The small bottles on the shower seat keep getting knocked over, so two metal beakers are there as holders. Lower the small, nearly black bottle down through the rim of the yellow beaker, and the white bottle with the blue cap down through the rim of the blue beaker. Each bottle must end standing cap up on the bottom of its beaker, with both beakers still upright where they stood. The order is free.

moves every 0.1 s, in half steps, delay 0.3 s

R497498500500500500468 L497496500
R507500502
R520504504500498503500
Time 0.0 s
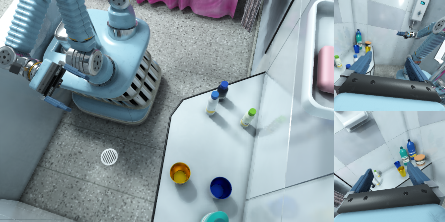C565 R431649335587509451451527417094e414617430 L513648449455507411411500546094e466621525

R545514510498492507500 L500498500
R567522517498488513500
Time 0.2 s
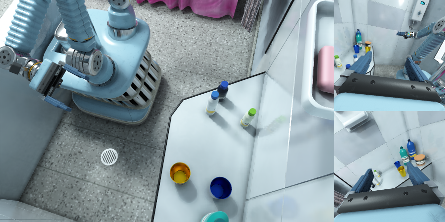C565 R431650335587509451451527417079e414617430 L513648449455507411411500546094e466621525

R588530522499484517500e517510522
R601534524498482521500e522510521
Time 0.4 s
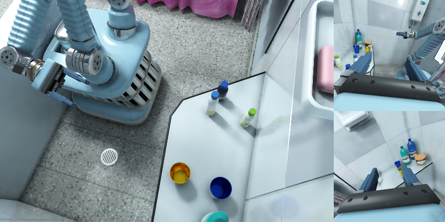C565 R435651336588510453452525416062e415618431 L513648449455507411411500546094e466621525

R608538526496480522500e519508515
R609538527498478524500e515506511
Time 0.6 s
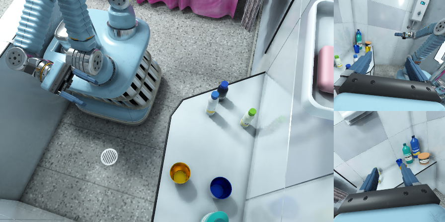C565 R441653337589514456454523414062e415618433 L513648449455507411411500546094e466621525

R609538527496476525500e514504503
R608538529497476527500e516502496
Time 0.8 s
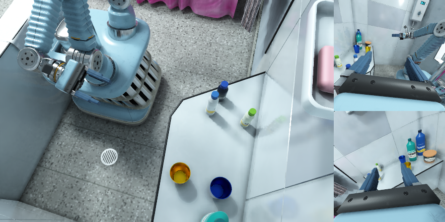C565 R451657339590520461458519411062e417619434 L513648449455507411411500545094e466621525

R606540527497474527500e516498488
R606540527497474527500e518494481
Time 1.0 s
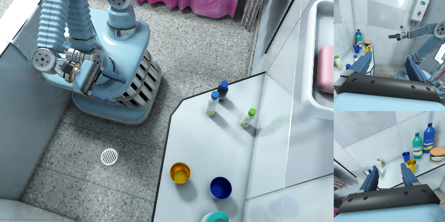C565 R462660342591527468463515408062e419620436 L513648449455507411411500545094e466621525

R606540527496474525500e522494474
R606538527496476525500e528494471
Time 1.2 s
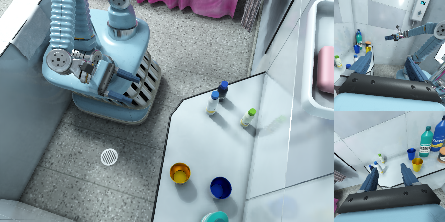C565 R472664345590535475470511405062e420620436 L513648449455507411411500545094e466621525

R605540526497476527500e534494466
R605540526497476527500e538496462
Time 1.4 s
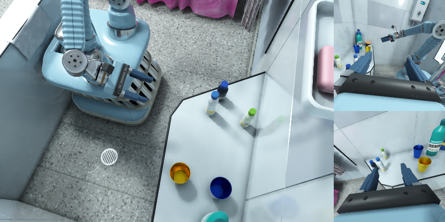C565 R483669347589543483477508403062e422620434 L513648449455507411411500545094e466621525

R604542524496476525500e547500460
R604542524496478522500e556504460
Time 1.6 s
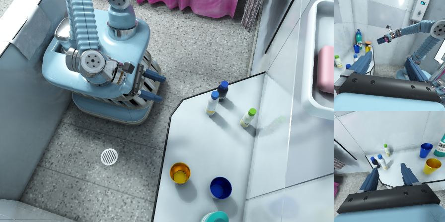C565 R493673350586550489485505401062e424619431 L513648449455507411411500545094e466621525

R598540521498480521500e561510463
R593540521496482520500e566516469
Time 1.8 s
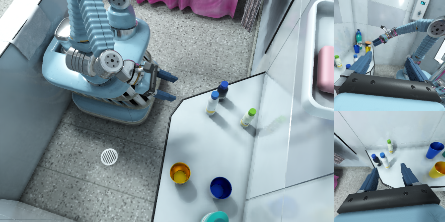C565 R503677352581558495492503400062e428619427 L513648449455507411411500545094e466621525

R581538518498484515500e565522476
R567534514500488511500e559522481
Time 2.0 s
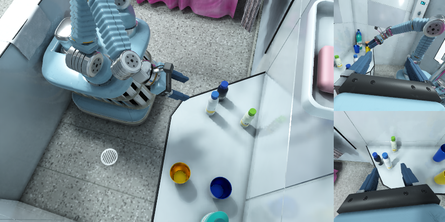C565 R514682355577564500499501400062e433619424 L513648449455507411411500545094e466621525

R549526509500494506500e543518488
R532516506500498503500
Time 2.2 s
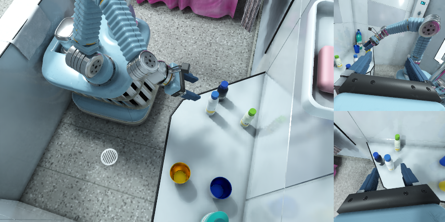C565 R522686357572569504505500400062e440620421 L513648449455507411411500545094e466621525

R518508502
hold
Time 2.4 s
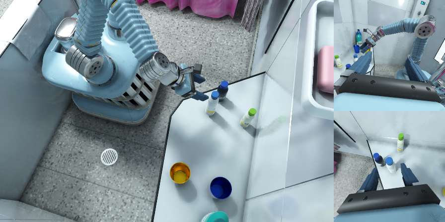C565 R529689358569572507509501400062e446623419 L513648449455507411411500545094e466621525

hold
hold
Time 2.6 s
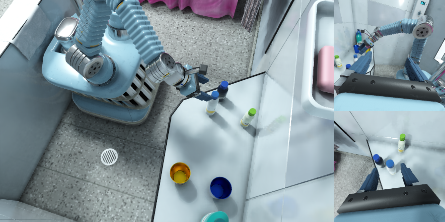C565 R531691359569572507510501400062e448624418 L513648449455507411411500545094e466621525

hold
hold
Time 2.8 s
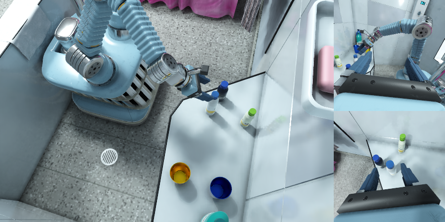C565 R532691359569572507509501400062e449624418 L513648449455507411411500546094e466621525

R497496500
R497494500
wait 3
R507506499
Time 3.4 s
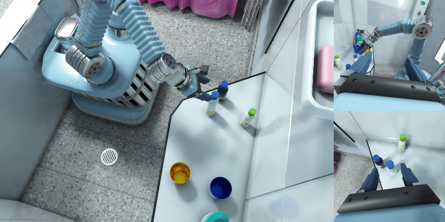C565 R532691359569572507509501400062e449624418 L513648449455507411411500546094e466621525

R516516499
R528528501
R534534501
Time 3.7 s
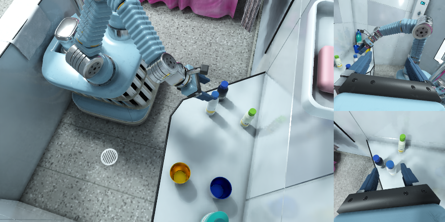C565 R532691359569572507509501400062e449624418 L513648449455507411411500546094e466621525

R532534503
R527528503
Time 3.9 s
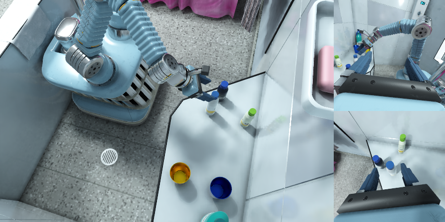C565 R533693359569572507509501400062e450625417 L513648449455507411411500546094e466621525

R518518502
R513510502
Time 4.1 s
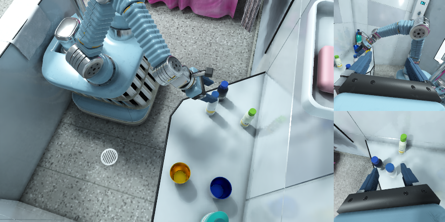C565 R537696359569572507509501400062e453626416 L513648449455507411411500545094e466621525

hold
hold
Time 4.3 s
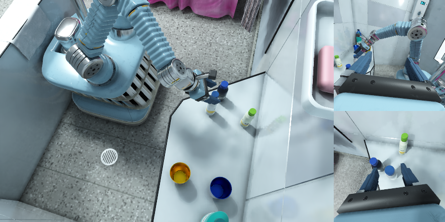C565 R540699359569572507509501400062e456628416 L513648449455507411411500545094e466621525

hold
R499498499500500500460
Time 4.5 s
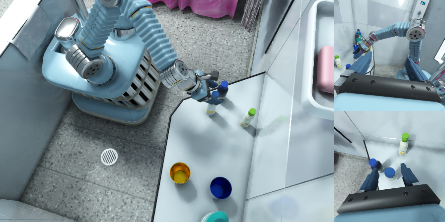C565 R541701359569572507509501400062e457629416 L513648449455507411411500545094e466621525

R499498499500500500460
R500498500500500500460
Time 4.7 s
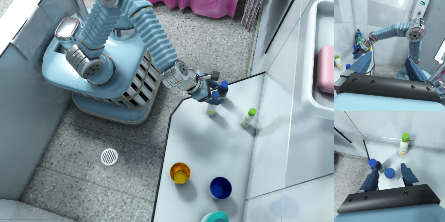C565 R542701359569572507509501400062e457629416 L513648449455507411411500546094e466621525

R499496501500500500460
R499496501500500500472
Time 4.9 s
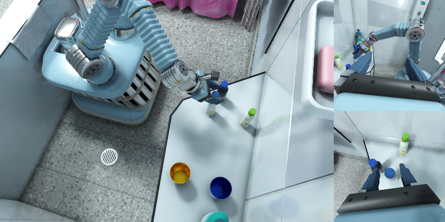C565 R542701359569572507509500400049e457629416 L513648449455507411411500546094e466621525

hold
hold
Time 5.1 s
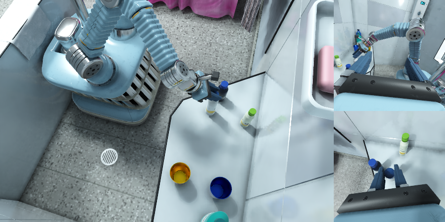C565 R542701359569572507509500400027e458629415 L513648449455507411411500546094e466621525

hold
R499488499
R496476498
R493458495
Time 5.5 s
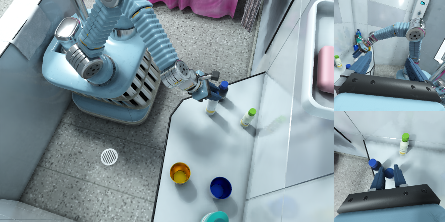C565 R542701359569572507509500400027e458629416 L513648449455507411411500546094e466621525

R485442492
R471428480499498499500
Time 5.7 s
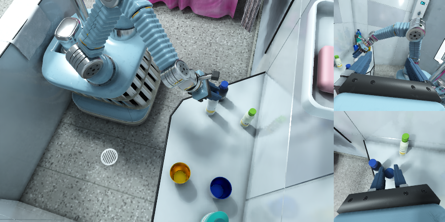C565 R542700359569572507509500400027e457629416 L513648449455507411411500546094e466621525

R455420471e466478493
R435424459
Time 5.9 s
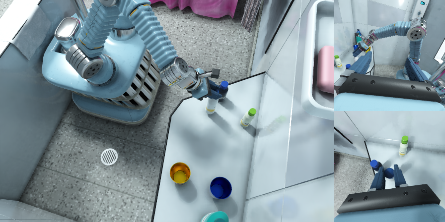C565 R540695359569572507509500400027e455627416 L513648449455507411411500546094e466621525

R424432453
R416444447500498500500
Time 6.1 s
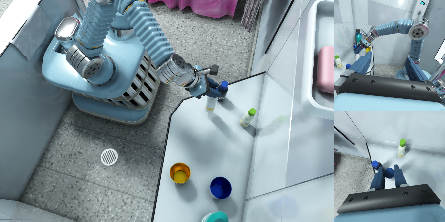C565 R538689357569572507510500401028e453626416 L513648449454507411411500546094e466621525

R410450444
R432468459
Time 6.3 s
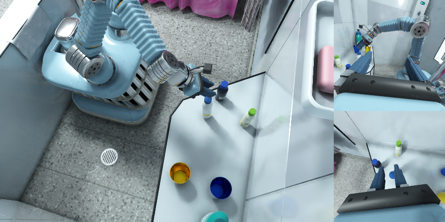C565 R531682353569572507510500401024e449624415 L513648449454507411411500546094e466621525

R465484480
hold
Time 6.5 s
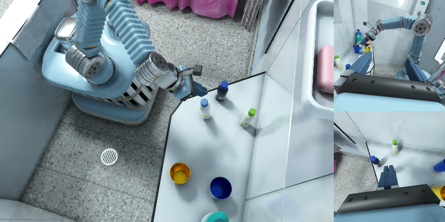C565 R523677348569572507511500401000e444621412 L513648449454507411411500546094e466621525

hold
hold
